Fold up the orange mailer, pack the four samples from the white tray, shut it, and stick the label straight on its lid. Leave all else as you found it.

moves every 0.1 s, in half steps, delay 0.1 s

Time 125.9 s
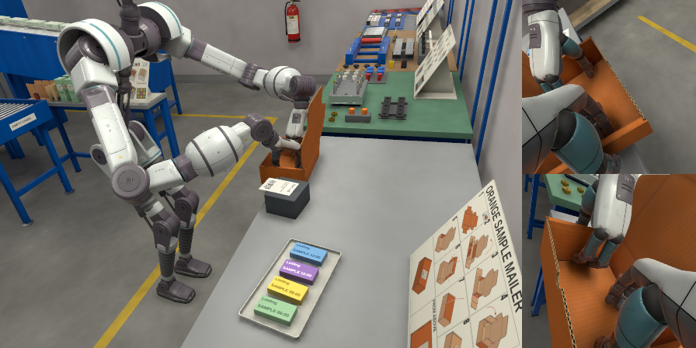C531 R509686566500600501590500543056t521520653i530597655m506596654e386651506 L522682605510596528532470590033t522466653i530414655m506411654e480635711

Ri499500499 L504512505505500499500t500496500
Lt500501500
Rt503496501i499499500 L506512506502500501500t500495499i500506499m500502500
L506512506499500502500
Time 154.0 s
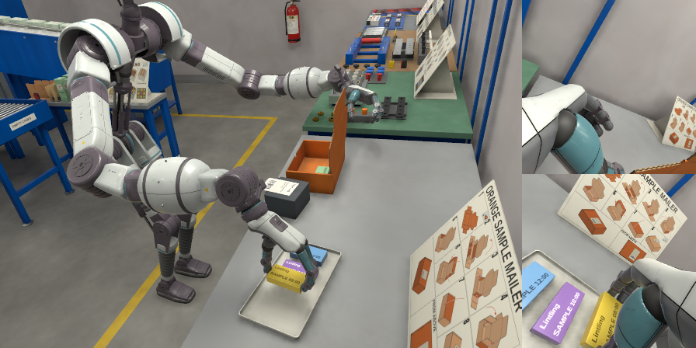C531 R499674421493599488585500448088t522504653i530612654m506613654e373624481 L585648594472540413405499530057t521481653i530404655m505403654e476642704

hold
hold
R506488545500478500500
R511476590500458500500t502519500m500493500
R514472610500450500500
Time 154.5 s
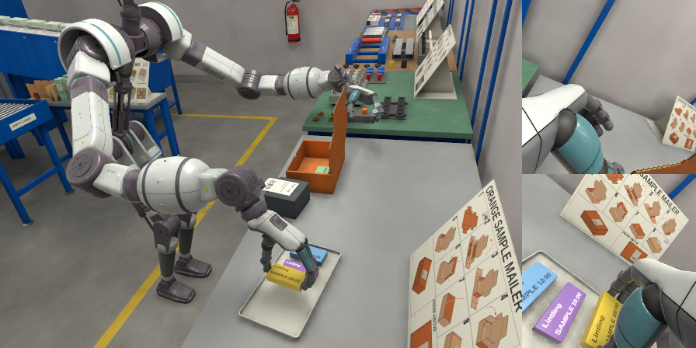C531 R500672428494599487590499457088t522504653i530612654m506613654e370624480 L585649594472541413405498530057t521481653i530404655m505403654e476642704

R514472610502448501500
R514474610502448501500
R513474608502448501500
R515474609502448501500
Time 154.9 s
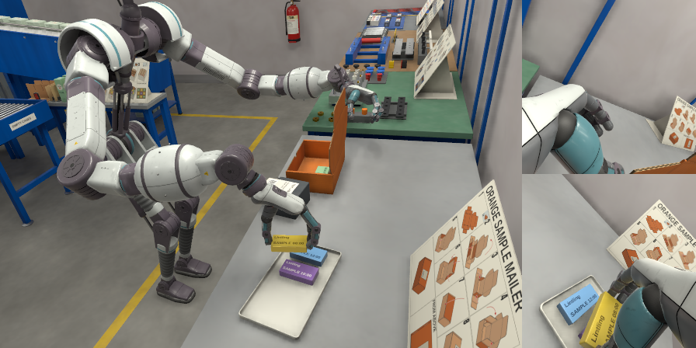C531 R503666451500599484600500494088t523504653i530612654m506613654e367624480 L585648594472540413405499530057t521481653i530404655m505403654e476642704

R515472609503448502500e513492498
R515474611503448502500
R519476609502446501500
R526484609503446499500
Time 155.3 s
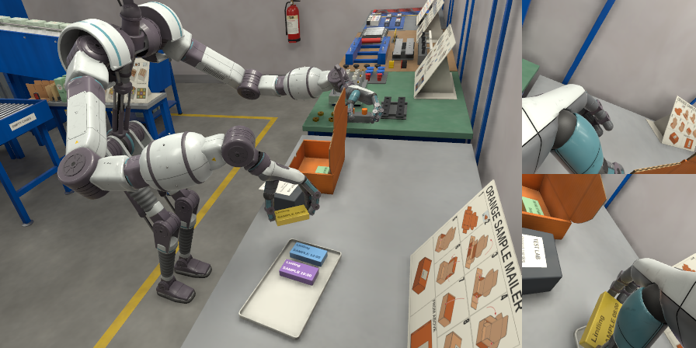C531 R507660475505599485595500533088t523504653i530612654m506613654e371623480 L585648594472540413405499530057t521481653i530404655m505403654e476642704

R531490609503446502500
R535494609503446502500
R539496607502446501500
R540502605502446501500
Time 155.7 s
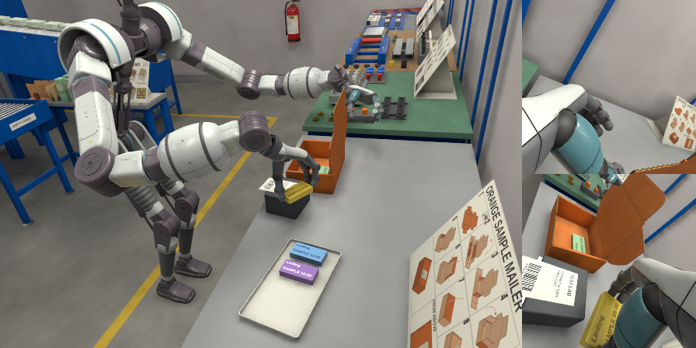C531 R514658498510599489574500567088t523504653i530612654m506613654e384625485 L585648594472541413405499530057t521481653i530404655m505403654e476642704

R542500606502446501500
R542500606501450503500
R541500603499458502500
R540502605500472500500
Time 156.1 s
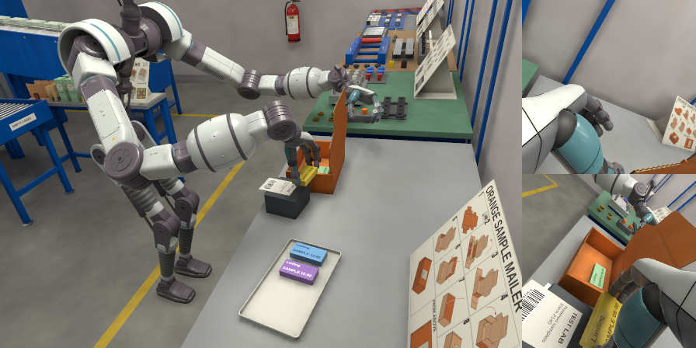C531 R523659521513599493543500590088t523504653i530612654m506613654e402626494 L585648594472541413405499530057t521481653i530404655m505403654e476642704

R542502606502486501500e559502542
R543500604
R542504602500498500500
R538526592
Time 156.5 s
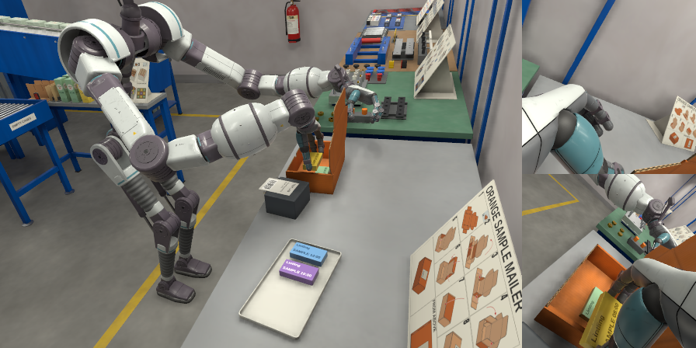C531 R532659543513599495534500594088t523504653i530612654m506613654e414627504 L585648594472540413405499530057t521481653i530404655m505403654e476642704

R536548577
R525576545
R513594513t500520500
R505578496
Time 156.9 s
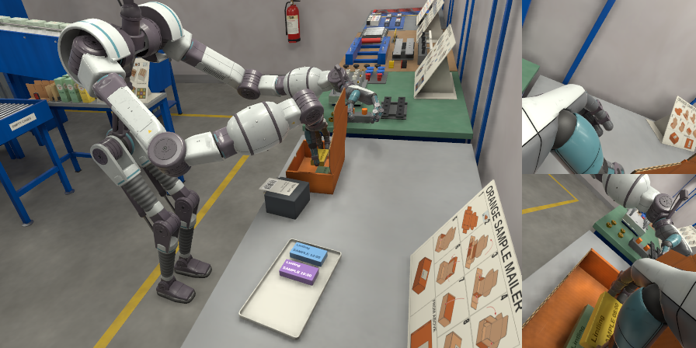C531 R539672557512599495533501594088t523504653i530612654m506613654e419633513 L585649595472540413405499530057t521481653i530404655m505403654e476642704

R500544496
R498516499
hold
hold
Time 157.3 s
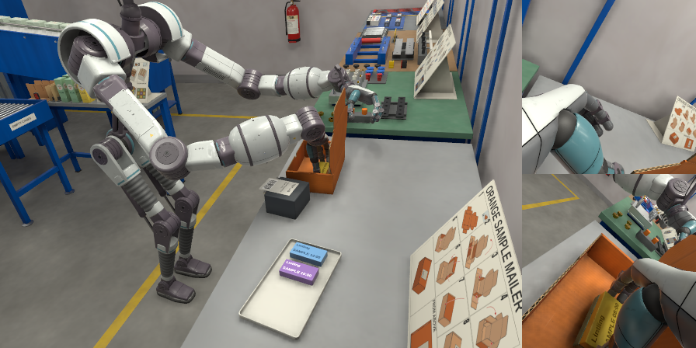C531 R539680557513599495533500594088t523504653i530612654m506613654e418635514 L585648594472541413405499530057t521481653i530404655m505403654e476642704

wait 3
R500502500
hold
hold
Rt500510501i500494501m500496500
Rt501500500i500499500m500499500
Rt500499500i500501500m500501500
hold
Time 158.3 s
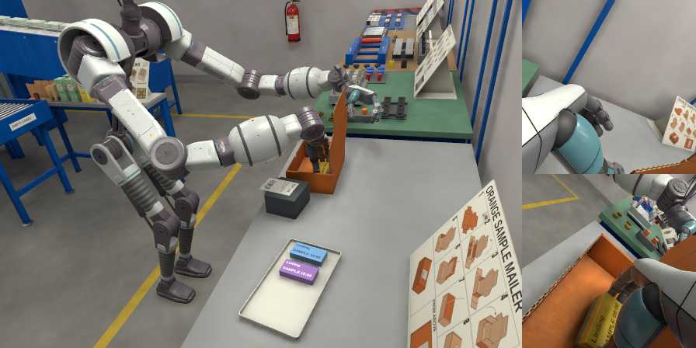C531 R539680557513599495534500594092t523501653i530614654m506614654e418635514 L585648594472540413405499530057t521481653i530404655m505403654e476642704

Rt500501500i500501500m500501500
Rt500500501i500501500m500501500
Rt500496500i500505500m500505500
Rt499492500i500508500m500509500
Rt499490499i500506501m500510500
Rt499494500i500506500m500506500
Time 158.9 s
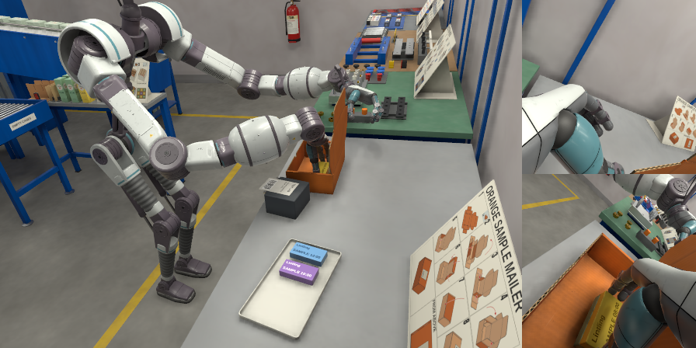C531 R539680557513599495534500594109t522493653i530623655m506623655e418635514 L585648594472540413405499530057t521481653i530404655m505403654e476642704

hold
hold
hold
R500498500
R497474501
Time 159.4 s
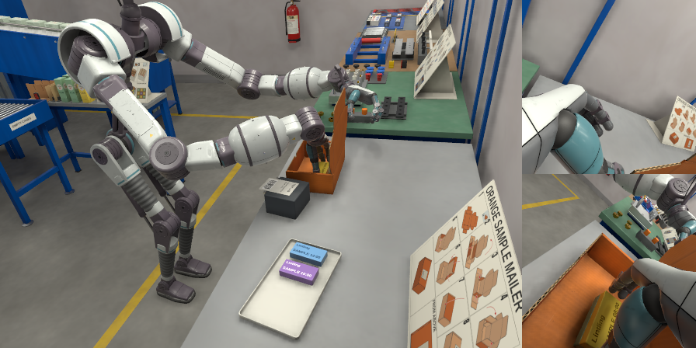C531 R539680557513599495534500594114t521491653i530626655m506625655e418635514 L585648594472540413405499530057t521481653i530404655m505403654e476642704

R492430502
R486406489e497466466
R476414462
R466444431
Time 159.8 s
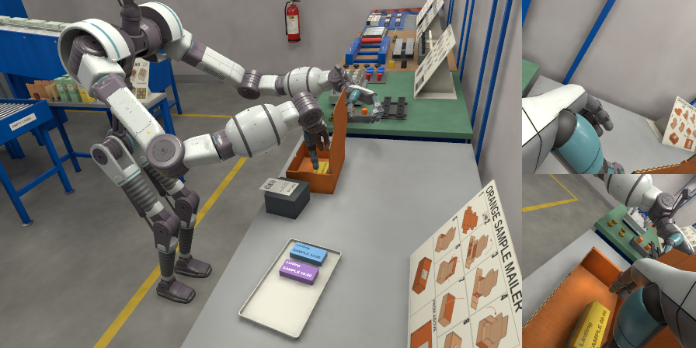C531 R536664554514599495534501594114t521491653i530626655m506625655e417629507 L585648595472540413405499530057t521481653i530404655m505403654e476642704

R464474409
R461496398502502501500
R460500395502504501500
R460496395499512502500
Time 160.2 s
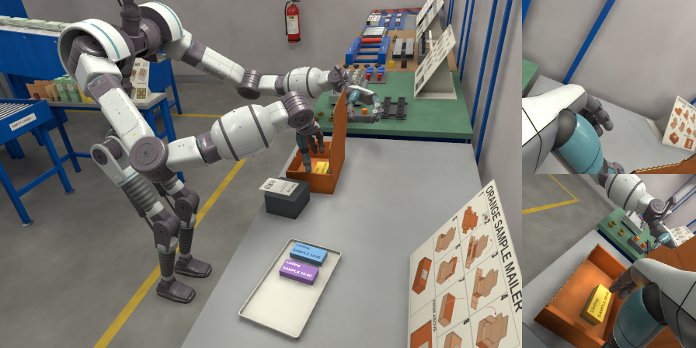C531 R527660533514599495535499594114t521491653i530626655m506625655e407627498 L585649594472541413405499530057t521481653i530404655m505403654e476642704

R461496398499524502500
R461498398500536500500
R461498398500546500500e420492455
R461498398500552500500e419488457
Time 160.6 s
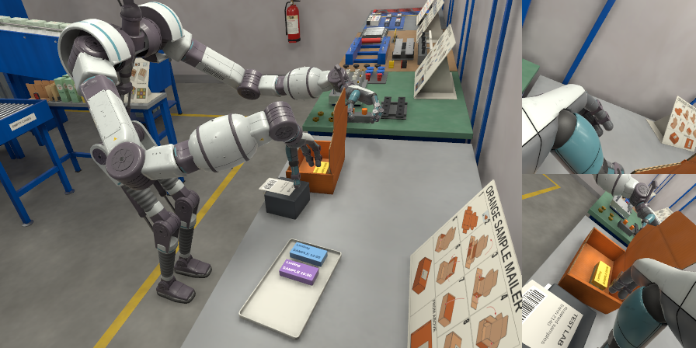C531 R519659510511599492557500582114t521491653i530626655m506625655e392626489 L585649594472540413405499530057t521481653i530404655m505403654e476642704

R461496398500554500500
R463498397500554500500
R468502397498556499500
R474506399498556499500
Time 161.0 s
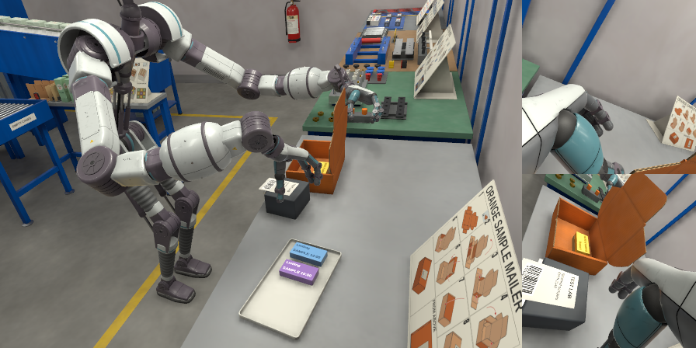C531 R511659488507599488586500552114t521491653i530626655m506625655e376624482 L585648594472540413405499530057t521481653i530404655m505403654e476642704

R482512401498556499500
R491516402498556499500
R496520405498556499500
R500522407498556499500
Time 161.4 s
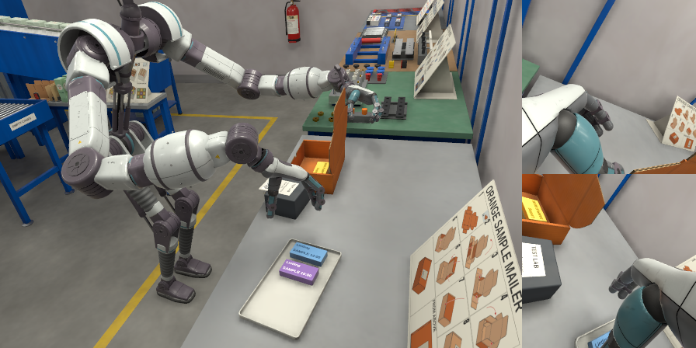C531 R507662466501599487599500512114t521491653i530626655m506625655e370623480 L585648594472541413405499530057t521481653i530404655m505403654e476642704

R501524405498556499500
R502524406498556499500
R502524406498556499500
R502538418497550501500
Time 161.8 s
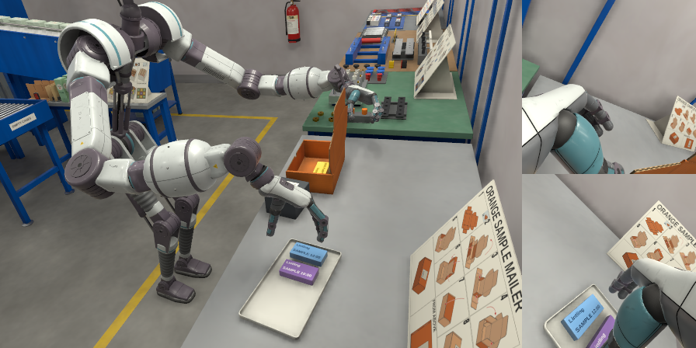C531 R507667445496599488595500470114t521491653i530626655m506625655e373625482 L585648594472541413405499530057t521481653i530404655m505403654e476642704

R503562437497538501500e523516516
R502564462496524500500e515516514
R500534484
hold
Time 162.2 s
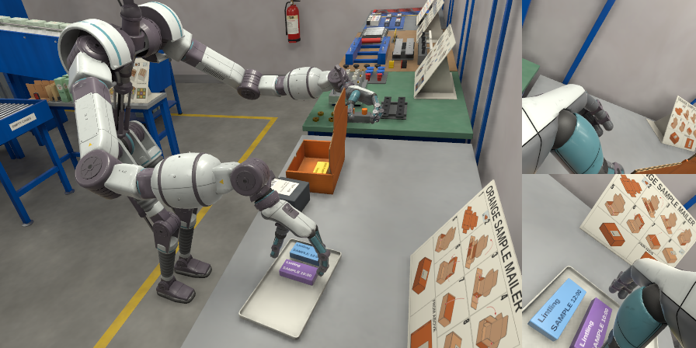C531 R507677436493599488587500451114t521491653i530626655m506625655e377627484 L585649594472541413405499530057t521481653i530404655m505403654e476642704

hold
R501502503500500500500
R503514502t500503500i500496500m500497500
R505538503500498500500t500507500i500493500m500493500
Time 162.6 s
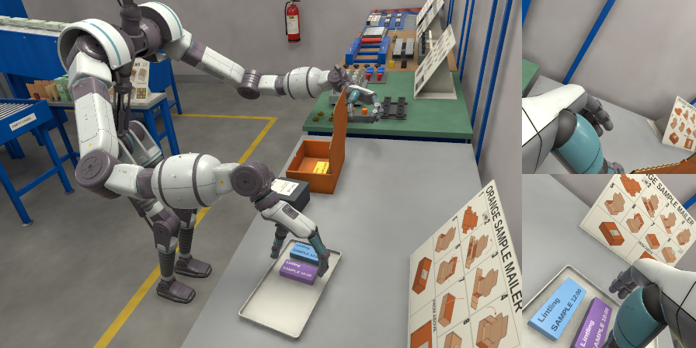C531 R507678436494599488587500451112t521492653i530624655m506625654e377628484 L585648594472540413405499530057t521481653i530404655m505403654e476642704

R503544502t500509500i500490500m500490500
R500530500t500510500i500490500m500489500
R500512500t500510500i500490500m500489500
Rt500503500i499500500m500501500
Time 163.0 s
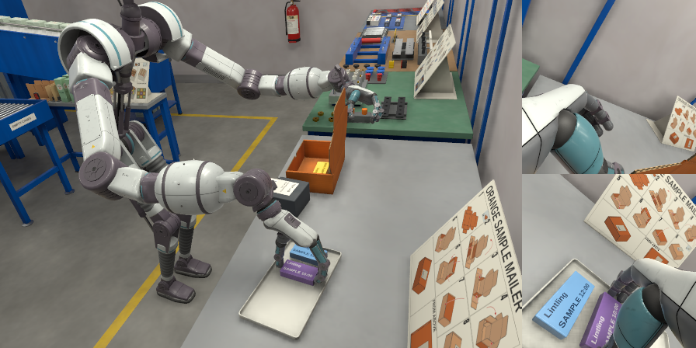C531 R508685436494599487588499452091t521501653i530613655m506613654e378630486 L585648594472541413405499530057t521481653i530404655m505403654e476642704

R499504502t500506501i500497501m500499500
R500504500t501514501i500492501m500497500
R501504498t501519501i500487501m500494500
Rm500494500
R500506500t501519500i500488500m500493499
